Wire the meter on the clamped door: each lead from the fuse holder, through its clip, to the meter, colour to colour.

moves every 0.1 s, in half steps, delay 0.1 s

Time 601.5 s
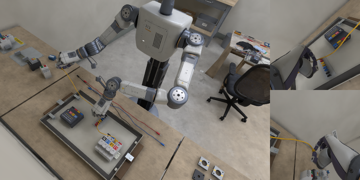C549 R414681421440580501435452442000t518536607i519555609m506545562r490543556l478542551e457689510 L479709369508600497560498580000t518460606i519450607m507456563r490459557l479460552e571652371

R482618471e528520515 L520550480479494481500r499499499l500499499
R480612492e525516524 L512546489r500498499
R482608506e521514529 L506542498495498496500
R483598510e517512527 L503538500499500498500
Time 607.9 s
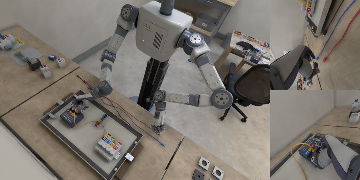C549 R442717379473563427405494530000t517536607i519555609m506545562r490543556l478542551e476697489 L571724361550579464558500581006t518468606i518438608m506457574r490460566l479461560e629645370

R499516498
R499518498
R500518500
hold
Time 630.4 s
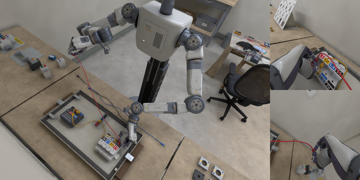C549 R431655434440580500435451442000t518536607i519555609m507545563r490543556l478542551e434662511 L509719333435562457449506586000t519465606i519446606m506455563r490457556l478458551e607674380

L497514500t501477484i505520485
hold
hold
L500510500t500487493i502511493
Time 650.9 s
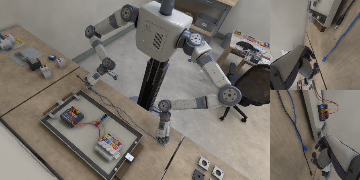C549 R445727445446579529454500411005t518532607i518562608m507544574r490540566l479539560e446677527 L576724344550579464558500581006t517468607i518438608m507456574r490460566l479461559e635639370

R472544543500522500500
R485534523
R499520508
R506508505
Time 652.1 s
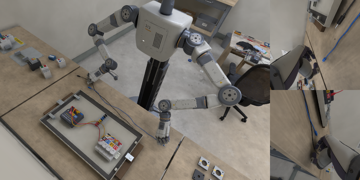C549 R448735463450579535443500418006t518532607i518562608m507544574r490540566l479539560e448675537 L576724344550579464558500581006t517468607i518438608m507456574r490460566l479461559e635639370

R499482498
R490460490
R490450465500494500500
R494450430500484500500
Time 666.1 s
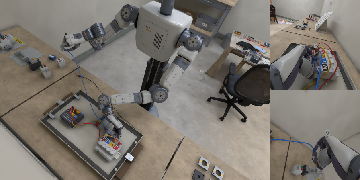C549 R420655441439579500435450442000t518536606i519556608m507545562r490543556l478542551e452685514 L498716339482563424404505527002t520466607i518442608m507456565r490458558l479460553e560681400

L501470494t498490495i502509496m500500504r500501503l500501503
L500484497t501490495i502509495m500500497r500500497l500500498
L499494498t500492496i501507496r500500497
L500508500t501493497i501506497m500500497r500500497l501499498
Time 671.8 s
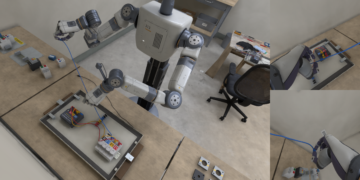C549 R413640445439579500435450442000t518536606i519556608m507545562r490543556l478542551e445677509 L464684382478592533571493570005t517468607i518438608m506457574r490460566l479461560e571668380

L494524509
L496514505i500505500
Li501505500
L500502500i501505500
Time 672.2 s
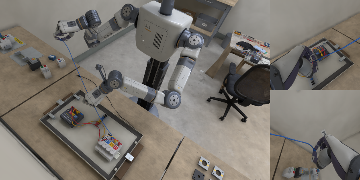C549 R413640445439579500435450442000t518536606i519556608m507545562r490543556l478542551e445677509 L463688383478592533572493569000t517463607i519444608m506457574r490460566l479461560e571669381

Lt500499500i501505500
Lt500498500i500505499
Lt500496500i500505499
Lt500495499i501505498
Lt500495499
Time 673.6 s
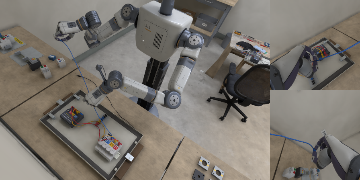C549 R413645443439579500435450442000t518536606i519556608m507545562r490543556l478542551e446679510 L466690382481594527570494571000t519461606i522449608m506457567r490460559l479460554e572669381

R500604456e542542531 L545550480474490474500m500500497r500499497l500499498
R500624446e549544534 L553562474468488469500m500500497l500499498
R499632444e550542525 L555566473467488467500m500499498
R499632444e551538515 L555566473467488467500r499499499l500499499
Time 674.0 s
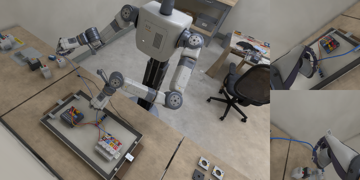C549 R413669433439579500435450442000t518536606i519556608m507545562r490543556l478542551e455688515 L477703376499600506563496577000t519461606i522449608m506456564r490459557l478459552e574670380

R499634447 L556566475468488469500m500499499l500499499
R497624458 L545558480472490475500m500499499r500498499
R493622473 L534556485479494481500e501506504
R489614491 L519548492489496488500e498506504
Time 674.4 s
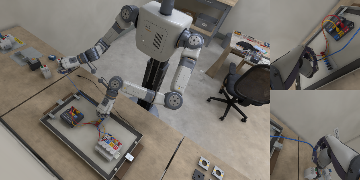C549 R413692425439579500435450442000t518536606i519556608m507545562r490543556l478542551e464694518 L485713372514598490558500581000t519461606i522449608m506455563r490457556l478458551e575671381

R484608504 L506542495495498494500e499508506
R483598510 L500538500499500498500e500512510
R484590512 L498536501e501510509
R489570508 L498534501
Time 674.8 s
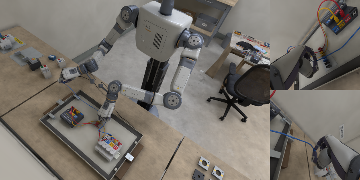C549 R409712427439579500435450442000t518536606i519556608m507545562r490543556l478542551e469696523 L486721371517598488558500582000t519461606i522449608m506455563r490457556l478458551e575673383

R493554507 L500532500
R495534504 L500530500
R495526504 L500524500
R497520502 L500520500
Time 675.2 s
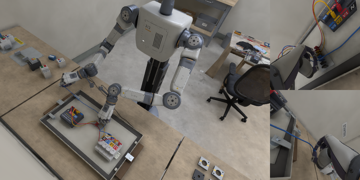C549 R408720428439579500435450442000t518536606i519556608m507545562r490543556l478542551e471697524 L486727371517598488558500582000t519461606i522449608m506455563r490457556l478458551e575675384

R498514501 L500512500
L501508502
Lt500495497i499505497
L500502500t500494497
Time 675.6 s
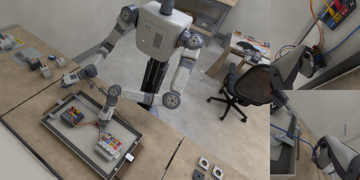C549 R408722428439579500435450442000t518536606i519556608m507545562r490543556l478542551e471697524 L486729372517598488558500582000t518461607i521449608m506455563r490457556l478458551e575676385

Lt499495497
Lt499496498i499504498m500500501r499500501l501500501
Lt500496498m500501503r500501502l501501502
Lr500501502
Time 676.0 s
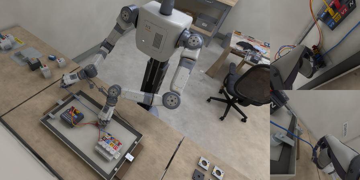C549 R408722428439579500435450442000t518536606i519556608m507545562r490543556l478542551e471697524 L486729371517598488558500582000t517462607i519449608m506456564r490458557l479459552e575675385

hold
Li501504497m500500501r500500501
hold
R506500495
R511500492
R511500492 Lt500498498i500501498m500500502r500500501l501500501
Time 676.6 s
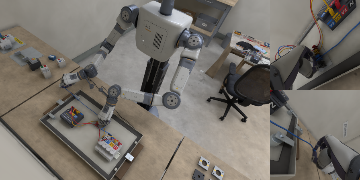C549 R409722427439579500435450442000t518536606i519556608m507545562r490543556l478542551e472697523 L486729371517598488558500582000t518461607i519449608m506456566r490458559l479459553e575675385

Lt500503499i499495499r500501505l500500502
Lt500506500i499490500m500500507r500501504l500501506
Lt500506501i499490501l500502505
Lm500500505r500500502
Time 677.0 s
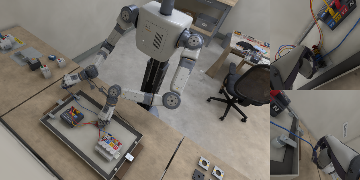C549 R410722427439579500435450442000t518536606i519556608m507545562r490543556l478542551e472697523 L486729371517598488558500582003t517466606i518440608m506456572r490459563l479460558e575675385

Li499498500
Lr500500502l500500501
Li500501500m500500501
Lr500500502e502514513
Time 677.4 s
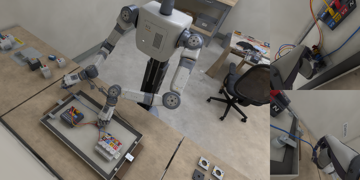C549 R410722426439579500435450442000t518536606i519556608m507545562r490543556l478542551e472697523 L486729371517598488558500582006t517468607i518438608m506456574r490459565l479461560e575675385

Lr500501501e504530526
Le505540538
Le503540542
R502498499 L498494501e502530533
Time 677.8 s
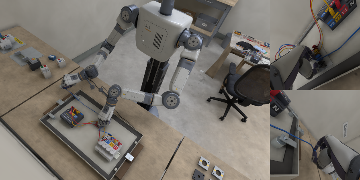C549 R410722427439579500435450442000t518536606i519556608m507545562r490543556l478542551e472697523 L486729371517598488558500582005t517468607i518438608m506456574r490460566l479461560e576682391

R503498498 L500486500e501514514
R508494494 L500466500
R513490491e496500495 L500448500
R519482486496502498500 L508434504500494503500
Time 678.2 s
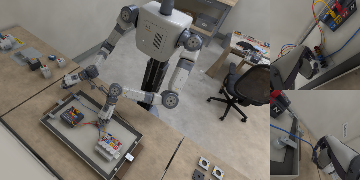C549 R411721425439579500435450442000t518536606i519556608m507545562r490543556l478542551e472698522 L486723371517598488558500582005t517468607i518438608m506456574r490460566l479461560e576683392

R523474481489508498500 L519430513500484507500
R528462475474520494500 L542434527498468514500
R534448468457534492500 L564440540496448522500
R536438464445544488500 L577454545495434528500
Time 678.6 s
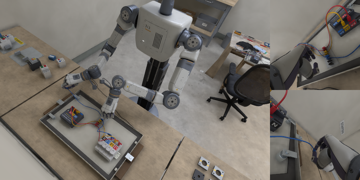C549 R417712420442581492425443465000t518536606i519556608m507545562r490543556l478542551e478701515 L495708377508599490534507594005t517468607i518438608m506456574r490460566l479461560e578685393

R538434460439548487500e540512419 L582472542496428532500
R537432459436550487500e500494421 L577498531496426532500e531556574
R537434459437552488500e471480422 L570526519496424532500e530566604
R539446455439550487500e487480413 L564546510498424531500e530564617
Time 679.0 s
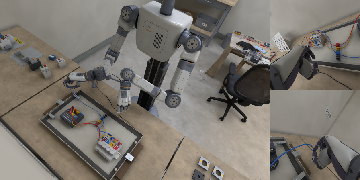C549 R424701412444580478417445512000t518536606i519556608m507545562r490543556l478542551e481701499 L508708383492599488489511599005t517468607i518438608m506456574r490460566l479461560e585696407

R543462447443546489500e522486408 L561552506496424532500e529550612
R549480435447540489500e553488403 L562556504496424532500e526538602
R555498426454536491500e559484403 L560554504495428531500e523526587
R555508423457534492500e536474410 L551546503496438525500e518518566
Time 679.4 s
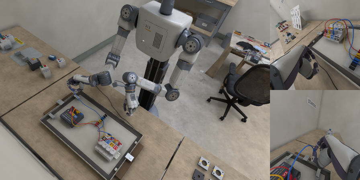C549 R433695399442574466423463552000t518536606i519556608m507545562r490543556l478542551e488698481 L519718383479595478440505580005t517468607i518438608m506456574r490460566l479461560e590704427

R555514423459532490500e511462416 L534532503497456520500e512510543
R551514424459532490500e500456418 L518520502498472511500
R547516429461530491500e505452422
R540522439468526493500e508458435
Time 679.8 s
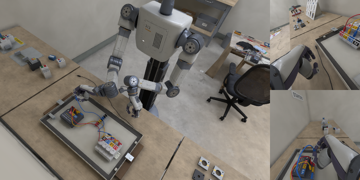C549 R445698383436565459438488577000t518536606i519556608m507545562r490543556l478542551e490690464 L524722383476593471423500564005t517468607i518438608m506456574r490460566l479461560e592705433

R527530456478516496500e503468456 L502500499
R514538475488508497500e495480476
R504542485e489488491
R499546491499500498500e485490493
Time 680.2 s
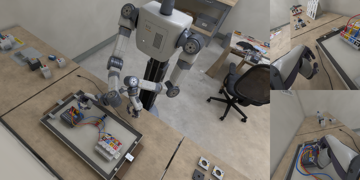C549 R447705378435563458442495581000t518536606i519556608m507545562r490543556l478542551e490685458 L524722383476593471424500565005t517468607i518438608m506456574r490460566l479461560e592705433

R497546492e485492493
R500538493e488492494 L500500500
R499528496e491494494
R499516498e495494496
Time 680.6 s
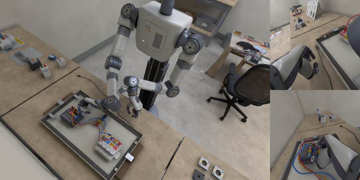C549 R447712376435563458442494581000t518536606i519556608m507545562r490543556l478542551e488683457 L524723383476593471424500565005t517468607i518438608m506456574r490460566l479461560e592705433

Re497498500
hold
hold
hold
R500506497
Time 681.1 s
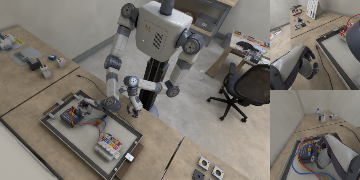C549 R447713376435563458442495581000t518536606i519556608m507545562r490543556l478542551e487683457 L524723383476593471424500565005t517468607i518438608m506456574r490460566l479461560e592705433

R499512496e495492494
R499514496e493492493
R496514498e491492494
R499514498e493496497
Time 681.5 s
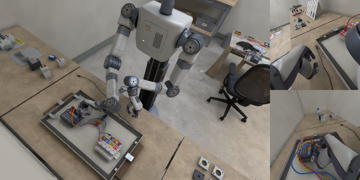C549 R447716376435563458442494581000t518536606i519556608m507545562r490543556l478542551e486682456 L524723383476593471424500565005t517468607i518438608m506456574r490460566l479461560e592705433

R500514500e495496496
hold
hold
hold
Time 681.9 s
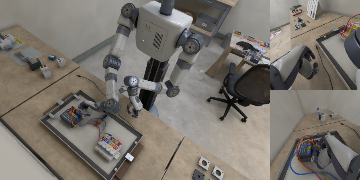C549 R447717376435563458442494581000t517536606i519556608m507545562r490543556l478542551e486681455 L524722383476593471424500565005t517468607i518438608m506456574r490460566l479461560e592705433

R499508498
R499512498e496496498
R500516500t503523484i505478481e492494496
R500516500e493494497
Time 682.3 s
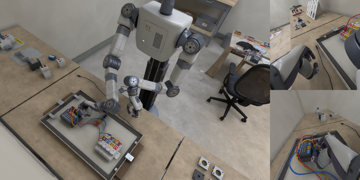C549 R447718376435563458442495581000t517536606i519556608m507545562r490543556l478542551e485680455 L524722383476593471424500565005t517468607i518438608m506456574r490460566l479461560e592705433

R499516498e499498498
hold
R499514498
hold
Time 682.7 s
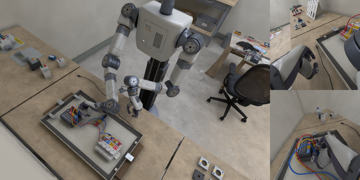C549 R446719376435563458442495581000t518536606i519556608m507545562r490543556l478542551e484680455 L524722383476593471424500565005t517468607i518438608m506456574r490460566l479461560e592705433

hold
R500508500t501512493i502487492
R502504499t500501500i500499500e494496499
R502502499t500498500i500502500e490492497
R499496498t500495501i499504500e488490497
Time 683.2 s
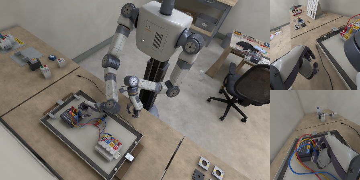C549 R447719376435563458442495581000t518536606i519557608m507545562r490543556l478542551e483680455 L524722383476593471424500565005t517468607i518438608m506456574r490460566l479461560e592705433

R496486498t500496500e482488496
R493474497t499505500i499499499m499498512r500497510l501497509e476484495
R493474497t500505500i500499500e475484496
R494480499t500504500e480486497
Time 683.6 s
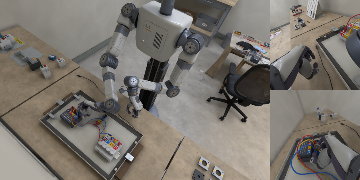C549 R446715375435563458442495581000t517537607i518558608m506543571r490540564l479539557e479677454 L524722383476593471424500565005t517468607i518438608m506456574r490460566l479461560e592705433

Rt500502500m500501503e488490497
R499498498
R500510500t500502500e496494495
R500518500t500504500e498496494
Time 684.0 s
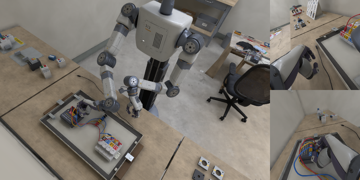C549 R445714375435563458442495581000t517538607i519558608m506543574r490540566l479539559e477675453 L524722383476593471424500565005t517468607i518438608m506456574r490460566l479461560e592705433

R498522501e499496496
R498524501t500504500e502498496
R497526502e506502498
R497528502
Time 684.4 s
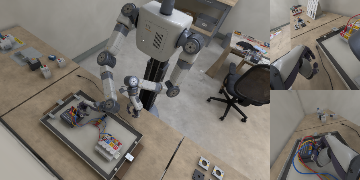C549 R446717375435562457442495581000t521543605i519559609m506544574r490540566l479539559e478674452 L524722383476593471424500565005t517468607i518438608m506456574r490460566l479461560e592705433

R495526504t496502501i500499499
L496502498500500500500
hold
Ri499499500
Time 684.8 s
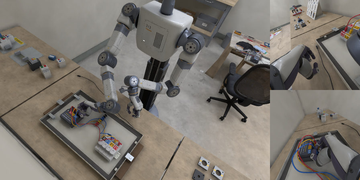C549 R446717375434562457442495581000t523544605i518560608m506544574r490540566l479539559e478674452 L525722383475593471424500565005t517468607i518438608m506456574r490460566l479461560e592705433

hold
R494516502i500499500 L511500495
R498504501t495500499i501496498 L536500489
R500498500t495499500i500497499 L563502482
Rt495495501i500499499e493494497 L579502480
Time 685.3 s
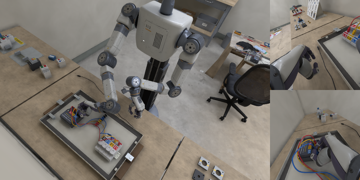C549 R446717375435563458442495581000t521543605i518560608m506544574r490540566l479539559e478675452 L531722382476593471424500565005t517468607i518438608m506456574r490460566l479461560e598706433

R507500503t497490502i500501500 L568500485
R514500509t498489503i500502500 L539498492
R525498524503498500500t498490502e496522522
R530490542508492501500t499496500e490538544
